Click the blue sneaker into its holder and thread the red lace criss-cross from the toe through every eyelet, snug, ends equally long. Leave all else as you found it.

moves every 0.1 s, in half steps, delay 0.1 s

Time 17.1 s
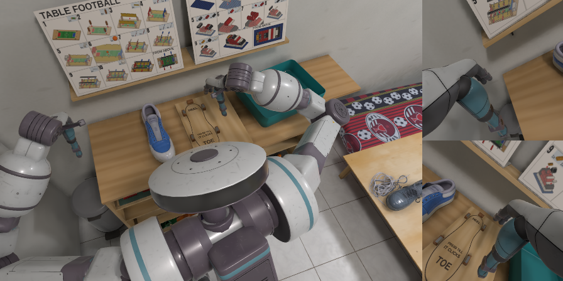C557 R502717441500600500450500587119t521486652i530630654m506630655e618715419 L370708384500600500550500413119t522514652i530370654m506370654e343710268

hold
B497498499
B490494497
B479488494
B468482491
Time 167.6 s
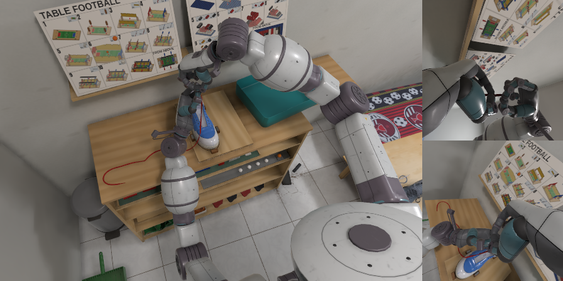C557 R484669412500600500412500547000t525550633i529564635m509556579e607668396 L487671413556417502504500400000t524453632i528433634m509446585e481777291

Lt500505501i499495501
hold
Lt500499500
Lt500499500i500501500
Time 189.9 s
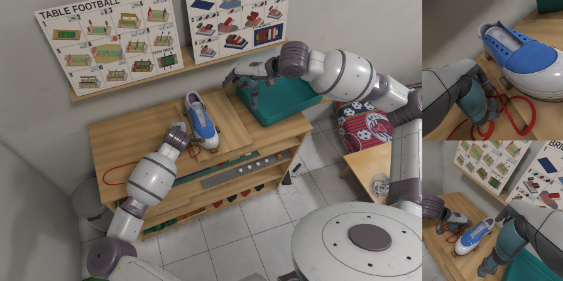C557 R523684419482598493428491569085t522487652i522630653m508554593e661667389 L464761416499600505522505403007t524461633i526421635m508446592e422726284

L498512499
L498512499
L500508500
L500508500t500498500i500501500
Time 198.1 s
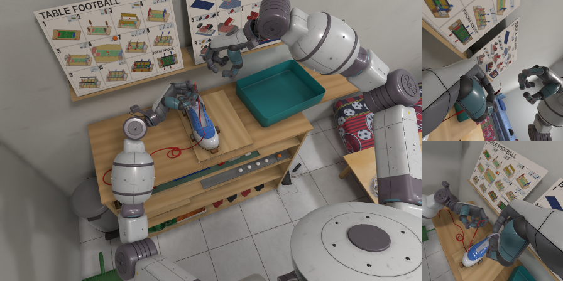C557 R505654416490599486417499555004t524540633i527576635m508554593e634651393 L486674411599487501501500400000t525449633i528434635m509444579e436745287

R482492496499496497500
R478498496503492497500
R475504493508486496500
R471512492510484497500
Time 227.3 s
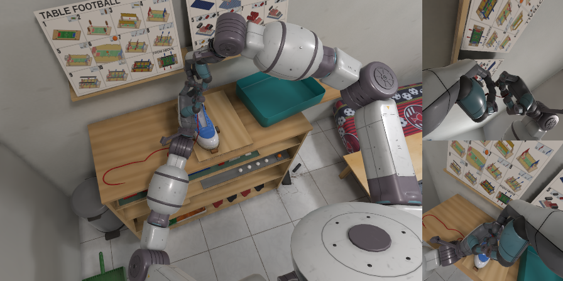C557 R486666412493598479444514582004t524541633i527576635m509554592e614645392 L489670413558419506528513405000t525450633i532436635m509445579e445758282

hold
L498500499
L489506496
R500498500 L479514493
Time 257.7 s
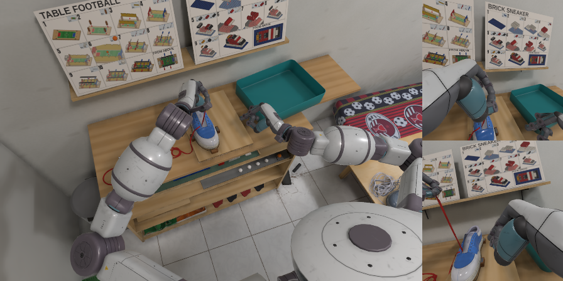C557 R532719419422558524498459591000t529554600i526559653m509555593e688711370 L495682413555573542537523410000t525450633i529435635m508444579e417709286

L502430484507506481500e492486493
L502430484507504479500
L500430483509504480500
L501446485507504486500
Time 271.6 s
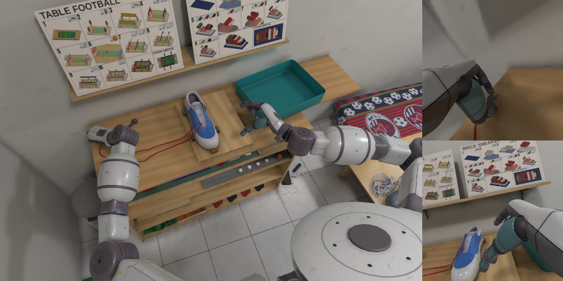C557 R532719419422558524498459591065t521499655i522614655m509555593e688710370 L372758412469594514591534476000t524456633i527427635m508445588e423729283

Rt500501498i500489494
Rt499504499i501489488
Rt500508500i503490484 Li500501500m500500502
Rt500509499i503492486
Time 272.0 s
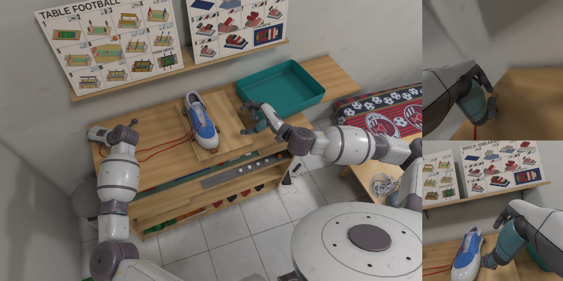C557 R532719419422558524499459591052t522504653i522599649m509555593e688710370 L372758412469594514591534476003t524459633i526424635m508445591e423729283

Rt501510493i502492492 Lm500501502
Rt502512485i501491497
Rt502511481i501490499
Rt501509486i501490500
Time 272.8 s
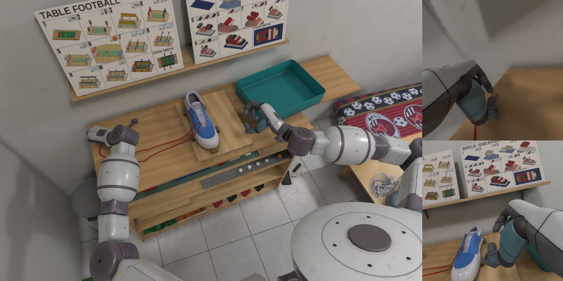C557 R532719419422558524499459591017t524530633i526579635m509555593e688710370 L372758412469594514591534476003t524459633i527425635m509446593e423729283

Rt500502500
Rt500502500
Rt500503500
Rt500499500
Rt501502499i501497499m500500499
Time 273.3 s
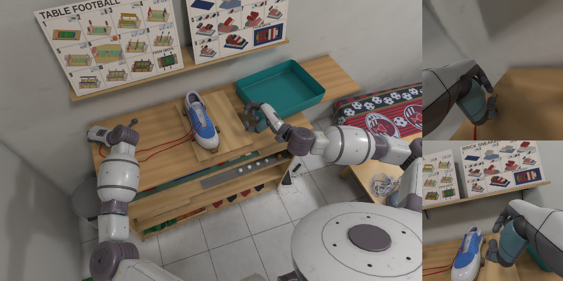C557 R532719419422558524499459591009t524537633i526577635m509555593e688710370 L372758412469594514591534476003t524459633i527425635m509446593e423729283

Rt500502500i500500501m499500500
Rt500502499i500498499
Rt500502500i500502500m500500501
Ri500501500
hold
L500498500t501502500i500498500
L500474500t500503500i499497500e493486502
L501448496i500497500e488476498
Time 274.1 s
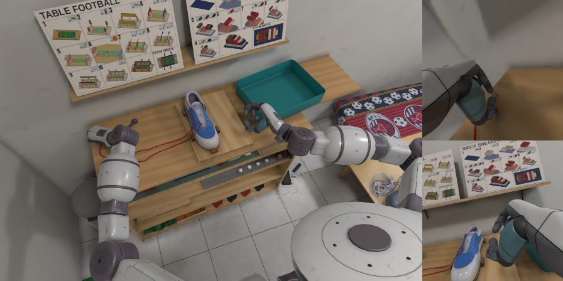C557 R532719419422558524499459591006t524539633i527577635m509555593e688710370 L372758412469594514591534476003t524459633i527425635m509446593e423729283

L512448472496514499500e474480461
L525470443491532495500e458486415
L534492412488546492500e447482370
L542502394487554489500e447470347
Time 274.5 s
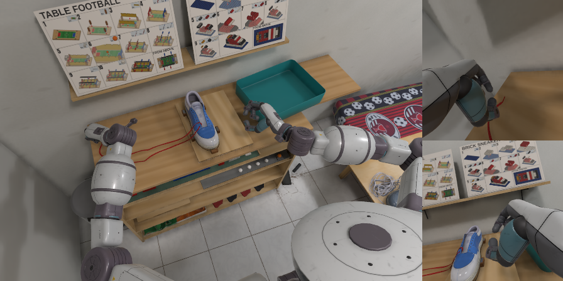C557 R532719419422558524498460591006t524539633i527577635m509555593e688710370 L374750407471595514588532466007t524461633i527422635m509446593e418725275

L548508385486560486500e452456338
L549510386484562486500e461442343
L549508388484562486500e470428353
L549508388484560486500e478418365
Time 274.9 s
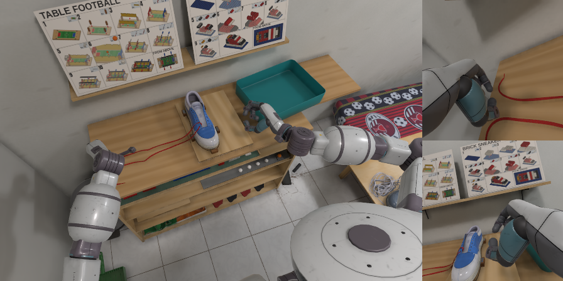C557 R532719419422558524498460591006t524539633i527577635m509555593e688710370 L384751384483597514569522431007t524462633i527422635m509446593e408717243

L548510390485560484500
L548512396485560484500
L536518428490544488500
L525528465494524492500
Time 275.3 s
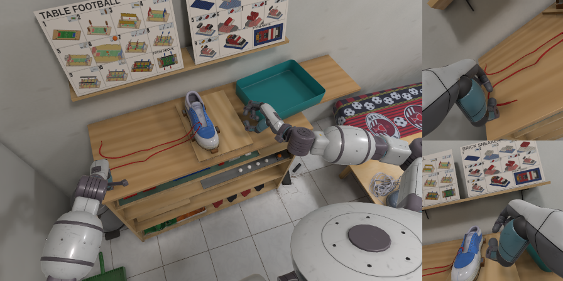C557 R532719419422558524498459591006t524539633i527577635m509555593e688710370 L395753361495600507534509406007t524462633i527422635m509446593e405700218

R499502502500500500500 L518540496
L512542508
L507530509
hold
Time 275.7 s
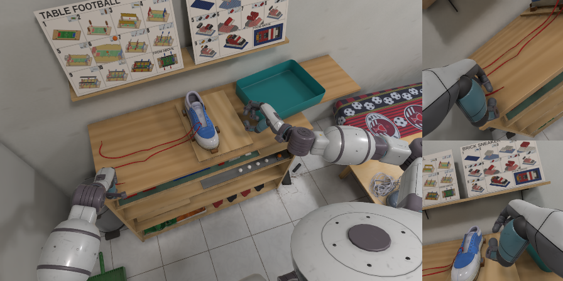C557 R532719419422558524498459591006t524539633i527577635m509555593e688711370 L400760358499600505524506403007t524462633i527422635m509446593e406699215

hold
hold
L508500513
L517502525
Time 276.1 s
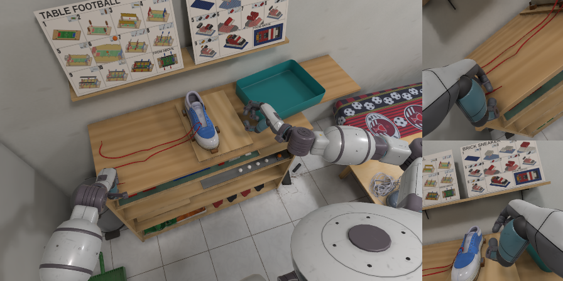C557 R532719419422558524498459591006t524539633i527577635m509555593e688710370 L400761358499600505524505403007t524462633i527422635m509446593e406700215

L521504531
L518504528500498500500
L511508517
L504512506
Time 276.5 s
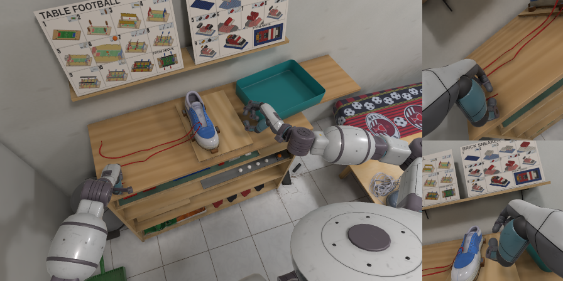C557 R532719419422558524498459591006t524539633i527577635m509555593e688711370 L403761364499600505525505403007t524462633i527422635m509446593e406705221

L500514500
L498514499
L498514499
Lt500500501
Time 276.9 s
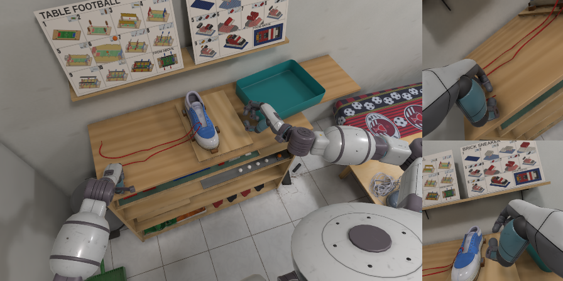C557 R532719419422558525498459591006t524539633i527577635m509555593e688710370 L404763364499600506525506403007t524461632i527422635m509446593e406706221

Li499500501
Lt500500502
Lt500499502i499501501
L498514499t500496501i500504501
hold
Li500505500
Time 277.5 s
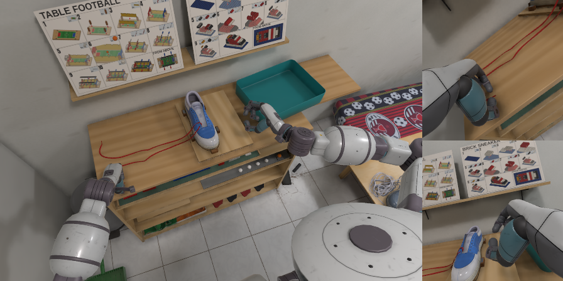C557 R532719419422558524498459591006t524539633i527577635m509555593e688711370 L404763364499600506525506403004t524460633i526424635m509446593e406706221

Lt500497500i500505500
hold
Lt500498501i500504501
Lt500498501i500504501
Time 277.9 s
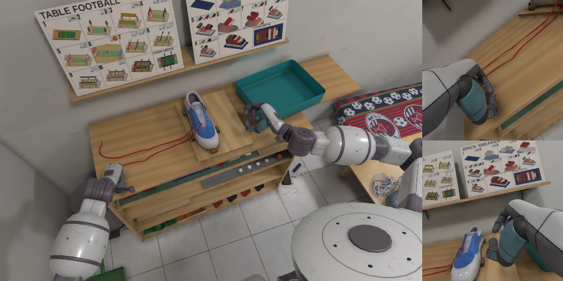C557 R532719419422558524498459591006t524539633i527577635m509555593e688711370 L404763364499600506525506403000t524457632i527429634m509446593e406706221

Lt500497501
Lt500497501i500504501
Lt500496501
hold
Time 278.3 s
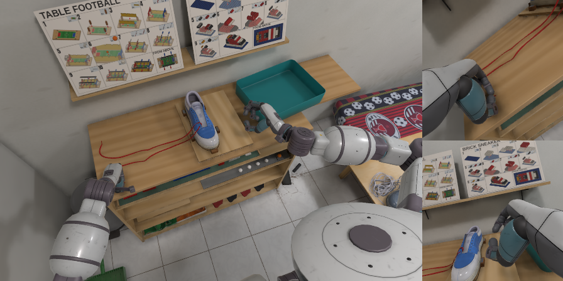C557 R532719419422558524498459591006t524539633i527577635m509555593e688711370 L404763365499600506525506403000t524454633i528434635m509446593e406706221

Lt500496501
Lt500496500
Li500504500
Lt500496500
hold
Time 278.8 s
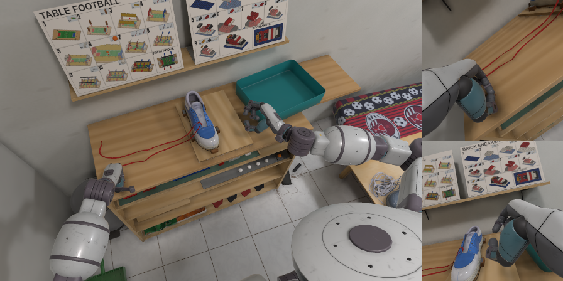C557 R532719419422558524498459591006t524539633i527577635m509555593e688711370 L404763365499600506525506403000t524451634i528435635m509446593e406706221

L501516498t500498499i500501500m500500499
Lt501496497i501504498m500500497
Lt501495497m500501496
Lm500501496
Lm500500496
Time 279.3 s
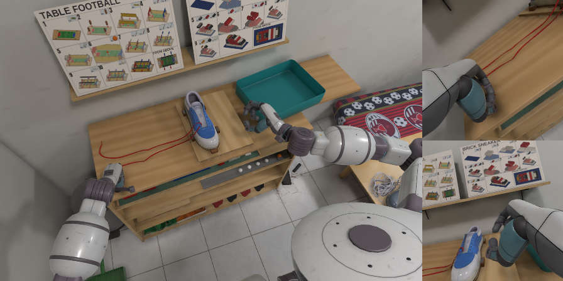C557 R532719419422558524498459591006t524539633i527577635m509555593e688711370 L404763365499600506525506403000t524451633i528435635m509446590e406706221

Lm500500496
hold
Lm500500496
Lt501494498i501505498m500500496
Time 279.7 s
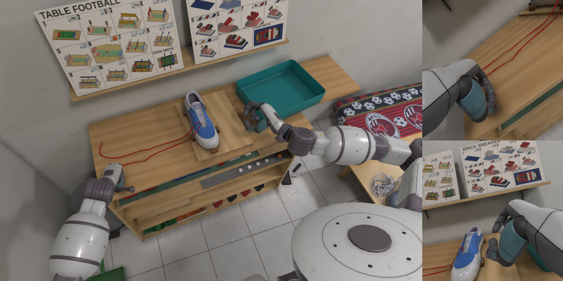C557 R532719419422558524498459591006t524539633i527577635m509555593e688711370 L404763365499600506525506403000t524450633i528435635m509447586e406706221

Lt501491496i501508496m500500496
L501514498t502490495i502509495m500499497
L501506498m500499497
L501494498499500497500m500499498
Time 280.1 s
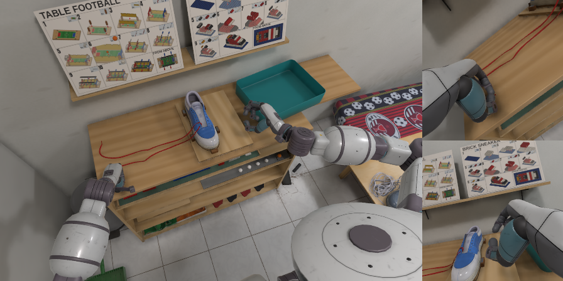C557 R532719419422558524498459591006t524539633i527577635m509555593e688711370 L404763364499600506525506403000t524450633i529435635m509446581e406706221

L500478500503502486500m500499498
L500464500509502469500i499509495
L498456499512502453500e498478482
L498456499513502445500
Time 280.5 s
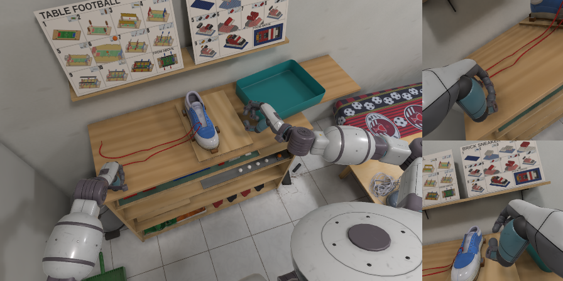C557 R532719419422558524498459591006t524539633i527577635m509555593e688710370 L405758365514599509525505403000t524450633i529435635m509445579e406705220

L497468501510502461500
hold
L502498501501500496500
hold
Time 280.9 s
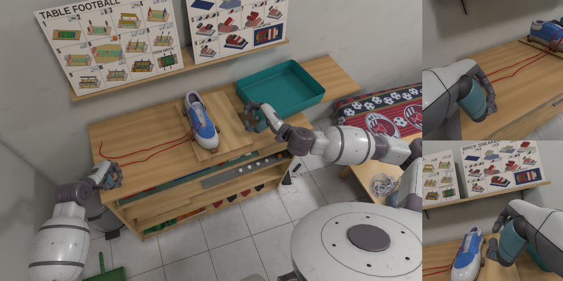C557 R532719419422558524498459591006t524539633i527577635m509555593e688710370 L405752365535593514525505403000t524450633i528435635m509445579e406703219

R497496501499498504500 L504492501501500498500
R486482503494490517500 L522456516502500488500
R474466508487482531500 L544416533504502476500
R468458512481478540500 L556394539504502472500
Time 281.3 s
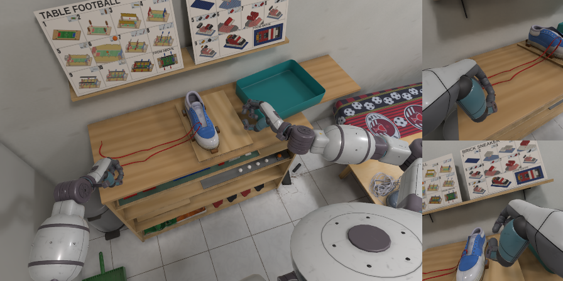C557 R529716419417552519497462592006t524539633i527577635m509555593e688711370 L409746367540590515525505403000t524450633i528435635m509445579e406703219

R468456512483476543500e490524499 L557390542504502472500e497506544
R466456511483476543500 L557392542504502470500e497504550
R464456511483478543500 L557392542504504470500
R464458511483478543500 L556394539504504470500
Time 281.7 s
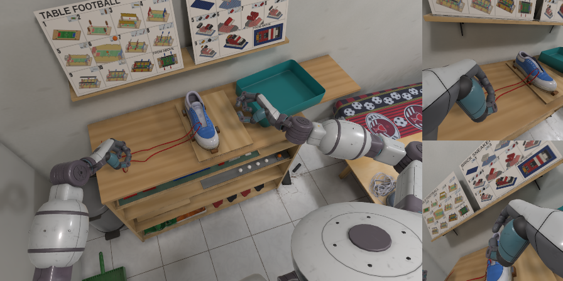C557 R522705421404527499491473596006t524539633i527577635m509555593e686715369 L422723375558580516524502403000t524450633i528435635m509445579e405705228

R462460510483478543500 L558394540504502470500
R462458512483478543500 L560396541506502470500
R462458512483478543500 L561400543506502470500e502504558
R462458512483478543500 L567412545507500469500
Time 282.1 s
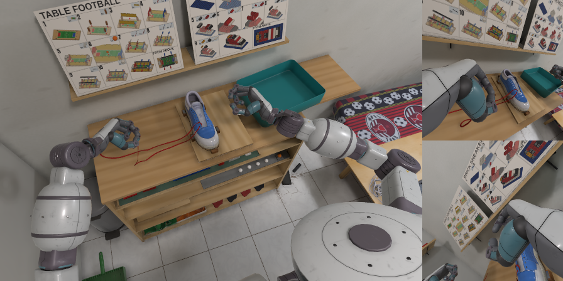C557 R514695422402496481482481597006t524539633i527577635m509555593e676729369 L435700384574565517522501403000t524450633i528435635m509445579e405707240

R461460509483478543500 L572420547507496469500
R459460509483478543500 L578434549509492469500
R457460508481478542500 L581442552511490470500
R456462505481478542500 L585448552511490470500e510514542
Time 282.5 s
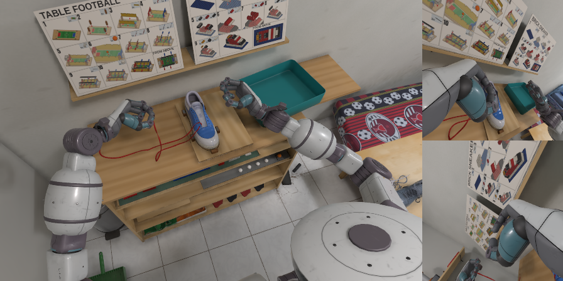C557 R506685423412465468471486595006t524539633i527577635m509555593e659745369 L451683394586547523525500403000t524450633i528435635m509445579e407709251

R455470501483478543500 L587448553511488470500e512514543
R453480494485486537500 L587450553511488470500e515516548
R453486488486492533500 L589450553511488470500
R451494482487496531500 L589450553511488470500
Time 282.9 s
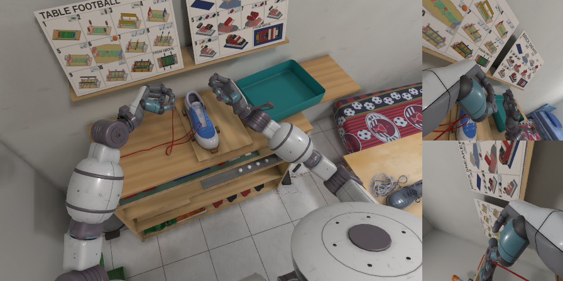C557 R497678423430439463462488592006t524539633i527577635m509555593e636757365 L469671405591526532533501405000t524450633i528435635m509445579e409712261

R452500481487498529500 L584452549510490472500
R451504478487498529500 L552472532507494481500
R454502481487498529500e384544433 L519488511
R469502487491498518500e421526453
